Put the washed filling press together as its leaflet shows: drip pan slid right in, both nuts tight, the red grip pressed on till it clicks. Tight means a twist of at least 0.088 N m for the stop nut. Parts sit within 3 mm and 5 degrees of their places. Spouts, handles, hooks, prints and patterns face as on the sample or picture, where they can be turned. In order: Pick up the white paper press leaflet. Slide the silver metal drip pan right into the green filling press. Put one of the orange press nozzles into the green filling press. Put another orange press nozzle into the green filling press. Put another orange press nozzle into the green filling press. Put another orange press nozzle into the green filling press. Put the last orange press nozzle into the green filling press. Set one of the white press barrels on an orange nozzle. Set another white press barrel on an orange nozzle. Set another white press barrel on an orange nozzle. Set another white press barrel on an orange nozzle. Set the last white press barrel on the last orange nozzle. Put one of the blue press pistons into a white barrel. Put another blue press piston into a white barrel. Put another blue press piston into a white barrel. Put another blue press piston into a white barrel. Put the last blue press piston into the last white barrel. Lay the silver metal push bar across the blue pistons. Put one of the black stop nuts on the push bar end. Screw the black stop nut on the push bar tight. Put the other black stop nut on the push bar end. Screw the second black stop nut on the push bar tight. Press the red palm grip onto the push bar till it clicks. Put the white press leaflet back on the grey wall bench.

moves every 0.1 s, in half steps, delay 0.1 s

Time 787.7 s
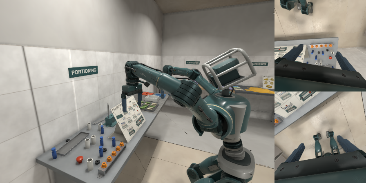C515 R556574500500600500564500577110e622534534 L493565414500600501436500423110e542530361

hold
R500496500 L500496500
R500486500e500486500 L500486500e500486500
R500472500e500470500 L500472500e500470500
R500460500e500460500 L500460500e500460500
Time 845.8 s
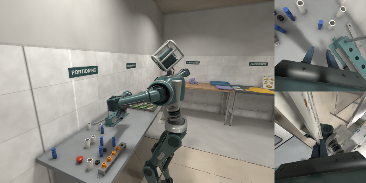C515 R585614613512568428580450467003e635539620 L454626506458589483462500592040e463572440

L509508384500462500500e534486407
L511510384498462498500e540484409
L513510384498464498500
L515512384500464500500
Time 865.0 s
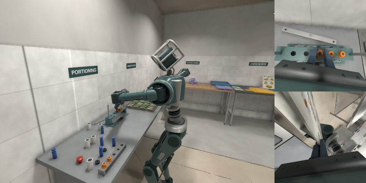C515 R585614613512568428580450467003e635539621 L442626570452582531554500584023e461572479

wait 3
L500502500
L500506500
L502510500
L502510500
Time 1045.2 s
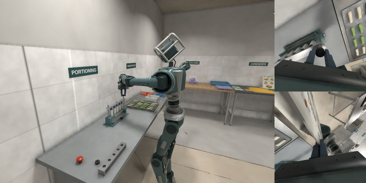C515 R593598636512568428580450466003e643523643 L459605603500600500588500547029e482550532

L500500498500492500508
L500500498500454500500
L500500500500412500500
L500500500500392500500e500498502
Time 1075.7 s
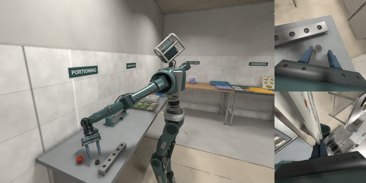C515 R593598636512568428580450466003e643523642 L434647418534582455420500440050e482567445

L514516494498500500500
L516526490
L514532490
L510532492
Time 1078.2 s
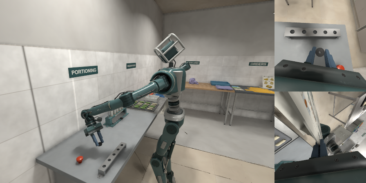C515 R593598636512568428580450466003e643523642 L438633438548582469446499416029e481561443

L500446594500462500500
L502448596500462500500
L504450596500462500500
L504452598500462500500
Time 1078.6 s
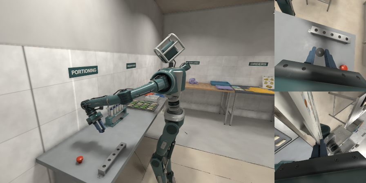C515 R593598636512568428580450466003e643523642 L439621458555582483472499404029e478559447

L504452598502462500500e488478514
L504452598502460500500e490476512
L506454598500460500500e488482514
L508456600500462500500e490490514
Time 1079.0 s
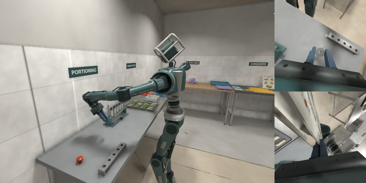C515 R593598636512568428580450466003e643523642 L440611480557582500500500400029e476555450

L508456600500462500500e494496512
L510458600500462500500e494496512
L510460600500462500500
L512462602500460500500
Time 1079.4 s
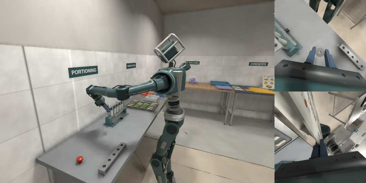C515 R593598636512568428580450466003e643523642 L441602499556582513524499403029e475554452

L514466600500460500500
L516472596502464500500
L514484582502470500500
L511500562500476500500
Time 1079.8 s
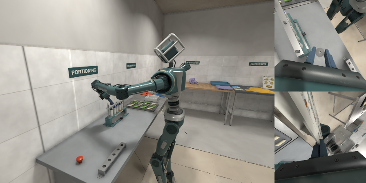C515 R593598636512568428580450466003e643523642 L444595520550582528550499413029e473554455

L507512534500484500500
L502518514
L500514502
hold
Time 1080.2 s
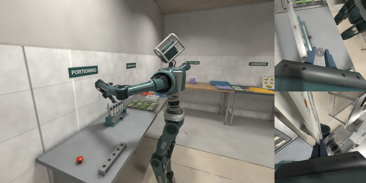C515 R593598636512568428580450466003e643523642 L446596529546582534560499420029e473556456

hold
hold
L490500502
L480500508
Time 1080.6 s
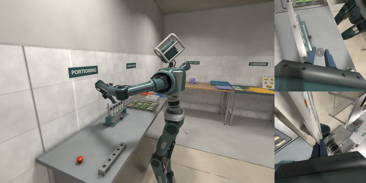C515 R593598636512568428580450466003e643523642 L446597529546582534560500420029e473556456

L468500513
L458500517e483492546
L452500519e483490554
L452500519e485490556
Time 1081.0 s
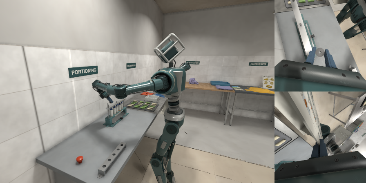C515 R593598636512568428580450466003e643523642 L437597533546582534560499420029e469555466

L464500515
L476500509
L488500504
L496500502
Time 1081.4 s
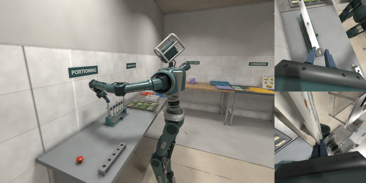C515 R593598636512568428580450466003e643523642 L431597535546582534560499420029e468554473

hold
hold
L500502500
L500506500
L500510500
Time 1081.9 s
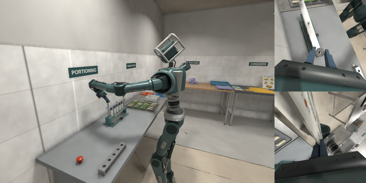C515 R593598636512568428580450466003e643523642 L431597535546582534560500420029e468554474

L502512500
L502512500
L500512500
L500512500
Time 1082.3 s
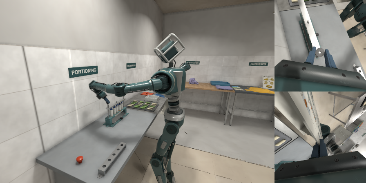C515 R593598636512568428580450466003e643523642 L431600535546582534560499420029e468555474

L500510500
L500510500
L500514500
L498500500500500500500
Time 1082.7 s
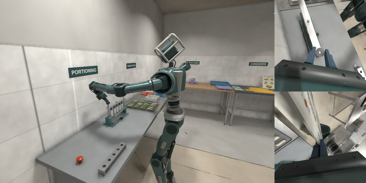C515 R594598636512568428580450466003e643523642 L431601535546582535560500420029e468556474

L500500500
hold
hold
hold
hold
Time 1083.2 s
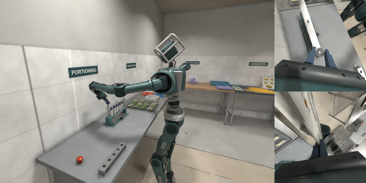C515 R593598636512568428580450466003e643523642 L431601535546582535560500420029e468556474

L500500500500500500510
L500500500500500500508
hold
L500502500498500502500
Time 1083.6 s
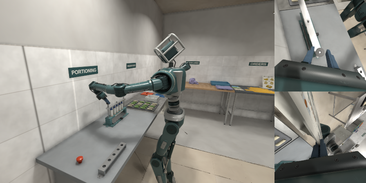C515 R593598636512568428580450466003e643523642 L431601535546582535560500420037e468556474

L500502500494500506500
L498502500490500514500
L498502498486500520500
L498504498481500526500
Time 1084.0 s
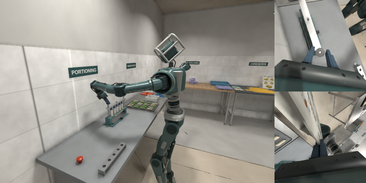C515 R593598636512568428580450466003e643523642 L431602535538588529560500420037e468554472

L498506498477500530500
L496506498477500532500
L496504498477500532500
L496506498477500528500
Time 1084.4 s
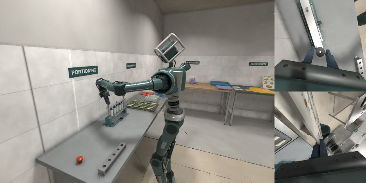C515 R593598636512568428580450466003e643523642 L430603535517598513561500420037e468551470

L496506498479500526500
L498504498484500522500
L500502498490500514500
L500500498496500508500
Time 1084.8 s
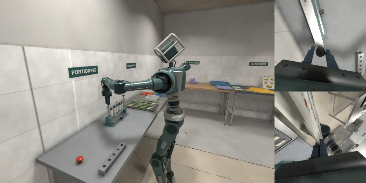C515 R593598636512568428580450466003e643523642 L430604535501600500561500421037e468549470

L500500500
hold
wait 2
L500502500
L500504498498494500500
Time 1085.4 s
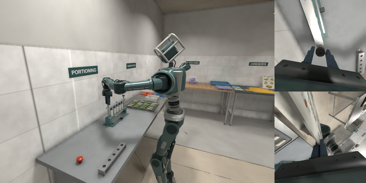C515 R593598636512568428580450466003e643523642 L430604535500600500561500421037e468549470

L500502498498458500500e500492500
L500500500500420500500
L500500500502402502500
L500500500500400502500
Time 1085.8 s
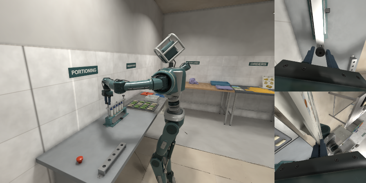C515 R593598636512568428580450466003e643523642 L430604534500600500587500450037e468549470

L500500500500398500500
L500500500500412500488e500496500
L500500500500486500500
L500498500500566500500
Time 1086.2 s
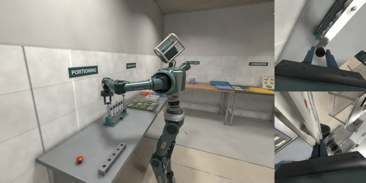C515 R593598636512568428580450466003e643523642 L430604534500600499599500512030e468549470

L500500500500604500500
L500500500500612498500
L500500500500612498495e500496500
L500500500500612498500
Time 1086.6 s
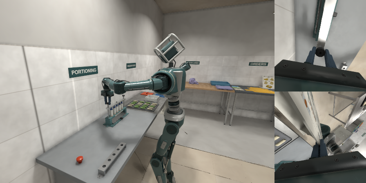C515 R593598636512568428580450466003e643523642 L430604534500600499586500450029e468550470

L500500500500610498500
L500500500500610498500e500496500
L500500500498612498500
L500498500498612498500
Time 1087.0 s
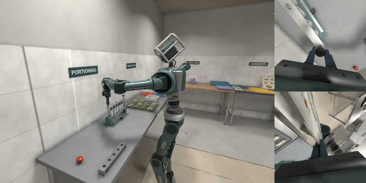C515 R593598636512568428580450466003e643523643 L430604535500600500511500401029e468548470

L500498498498610498500
L500498498498610498500e500494500
L500498498500612500500
L500498498500612500500
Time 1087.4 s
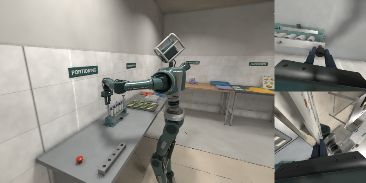C515 R593598636512568428580450466003e643523642 L430604535500600500434500424029e468548470

L500498498498610498500e500496502
L500498498498610498500
L500498498500612498500
L500498498500612498500e500492498
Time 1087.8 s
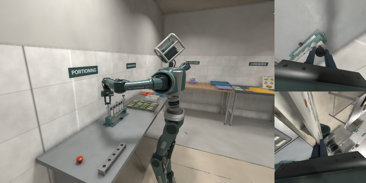C515 R593598636512568428580450466003e643523642 L430604535500600500400500497029e468548470

L500498498500610498500
L498498498498610498500
L498498498498612498500
L498498498500612500500
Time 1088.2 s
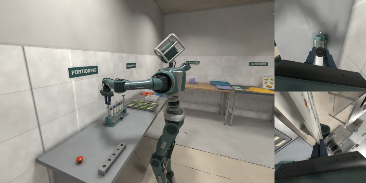C515 R593598636512568428580450466003e644524642 L430605535500600500430500572029e468548470

L498498498500610500500e500492498
L498498498498610498500
L498498498498612498500
L498498498500612500500
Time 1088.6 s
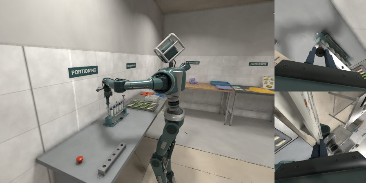C515 R593598636512568428580450466003e643523642 L430605535500600500495500600029e468547470

L498498500500610500500
L498498500500602500500e498494504
L498498500500566500500
hold
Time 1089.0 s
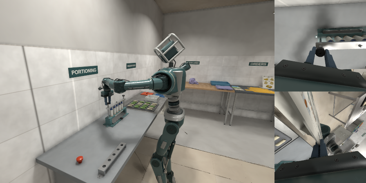C515 R593598636512568428580450466003e643523642 L430605534500600500569500573029e468547470

L498498500500504500500
hold
hold
L498498500500452500510
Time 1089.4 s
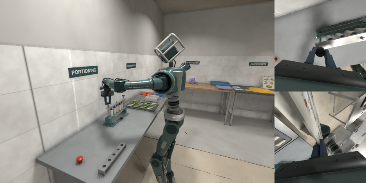C515 R594598636512568428580450466003e643523642 L430605534500600500577500564029e468547470

L498498500500406500508
L500500500500390500500e500496500
L502500500500388502500
L500500500500388502500
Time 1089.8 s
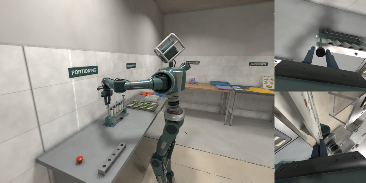C515 R593598636512568428580450466003e643523642 L430604534500600500523500597037e468547470

L500500500500388502500
L500500500500390500500
L502500500500390500500e500498500
L500500500500388502500
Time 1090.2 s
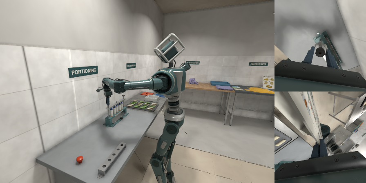C515 R593598636512568428580450466003e643523642 L430604534500600500444500583037e468548470

L500500500500388502500
L500500500500388500500
L500500500500390500500e500500502
L500500500500390502500
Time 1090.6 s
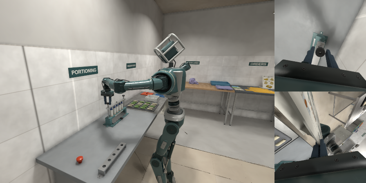C515 R593598636512568428580450466003e643523642 L430604534500600499401500514037e468548470

L500500500500388502500e500494498
L500502500500388500500
L500498500500388500500
L500500500500390502500
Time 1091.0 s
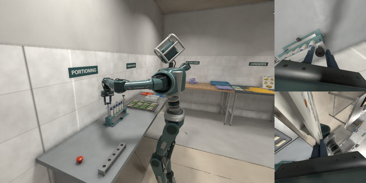C515 R593598636512568428580450466003e644524642 L430604535500600499423500436037e468548470

L500502500500390502500
L500500500500388502500e500496500
L500498500502388502500
L500500500502388502500
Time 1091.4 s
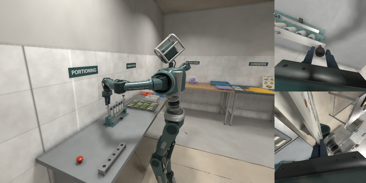C515 R593598636512568428580450466003e643523642 L430604535500600499495499400037e468548470

L500502498500388500500
L500500500500390500500e500502502
L500500500500390502500
L500500500500388502500
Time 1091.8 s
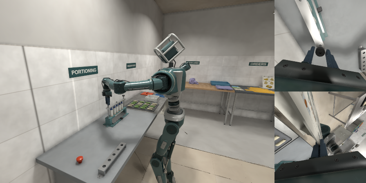C515 R593598636512568428580450466003e643523643 L430604534500600500570500428037e468549470

L500500500500388502500e500500500
L500500500500390500500
L500500500502404500488
L500500500500480500500
